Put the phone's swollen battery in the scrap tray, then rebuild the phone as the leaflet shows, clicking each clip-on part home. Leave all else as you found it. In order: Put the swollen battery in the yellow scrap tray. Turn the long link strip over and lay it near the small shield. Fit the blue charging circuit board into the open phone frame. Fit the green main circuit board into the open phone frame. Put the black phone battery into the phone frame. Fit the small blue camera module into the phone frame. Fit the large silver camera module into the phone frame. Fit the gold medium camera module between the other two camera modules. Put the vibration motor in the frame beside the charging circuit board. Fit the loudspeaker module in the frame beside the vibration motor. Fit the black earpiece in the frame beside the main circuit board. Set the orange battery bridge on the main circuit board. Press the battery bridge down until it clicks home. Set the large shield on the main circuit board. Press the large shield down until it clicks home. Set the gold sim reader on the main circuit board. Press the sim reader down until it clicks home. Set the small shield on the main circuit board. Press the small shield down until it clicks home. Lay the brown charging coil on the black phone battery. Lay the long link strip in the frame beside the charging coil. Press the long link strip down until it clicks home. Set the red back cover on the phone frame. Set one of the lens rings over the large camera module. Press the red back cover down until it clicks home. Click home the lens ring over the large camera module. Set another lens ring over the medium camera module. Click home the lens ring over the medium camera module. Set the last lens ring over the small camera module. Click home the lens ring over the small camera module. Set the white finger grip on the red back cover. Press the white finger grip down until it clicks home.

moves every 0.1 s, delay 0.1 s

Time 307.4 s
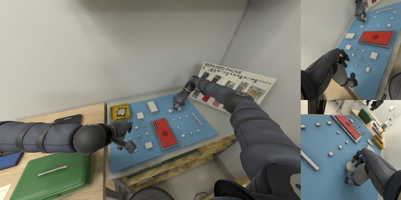C542 R553637379498600499417498445018t517523606i517569608m506544573r490540565l479539559e587569323 L473609306500600500472500404028t516483607i516423607m506457574r490460566l479461560e384557278

Rt500503499m500500497r500500497l500500498
R500498500m500500497r500500497l500500498
R500495500m500500497l500500498
R500491500m500500497r500501498l500501498
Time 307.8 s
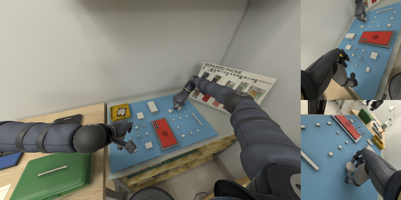C542 R552637379498600499417498445017t517524606i517569608m506544569r490540561l479540556e587569323 L473609306500600500472500404028t516483607i516423607m506457574r490460566l479461560e384558278

R501488500
R501486500
R500486500
R500489500
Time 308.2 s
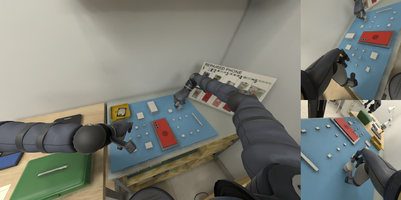C542 R553632379498600499417498445016t517525606i517569608m506544567r490541560l478541554e589567323 L473609306500600500472500404028t516483607i516423607m506457574r490460566l479461560e384557278

R500494500
R500497500
hold
hold
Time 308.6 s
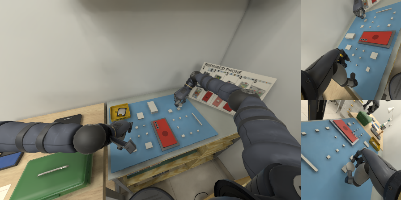C542 R553629379498600499417498445016t517525606i517569608m506544567r490541560l478541554e590565323 L473609306500600500472500404028t516483607i516423607m506457574r490460566l479461560e384557278

hold
R493497489500506499500e517493493
R486495477499513499500
R481495466499519500500
R477496459500523501500
